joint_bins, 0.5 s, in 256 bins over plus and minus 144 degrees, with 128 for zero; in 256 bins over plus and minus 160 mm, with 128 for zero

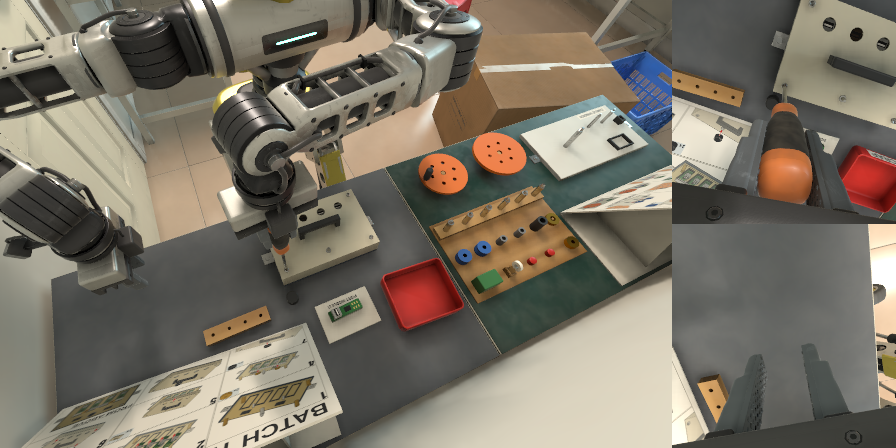R joints 100 97 -98 127 -89 93 -55, 291 -391 912, 0 0 -100, -100 9 0, 30. L joints 104 -17 -87 65 102 -95 -98, 380 -163 1003, 1 0 -100, 0 100 0, 29. Torso joints 358. Base. Camera 606 -212 1451, -40 26 -88, 48 88 5

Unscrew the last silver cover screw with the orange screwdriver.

128 128 128 128 128 128 128 69 130 128 125 128 131 129 184 3 129 128 128 128
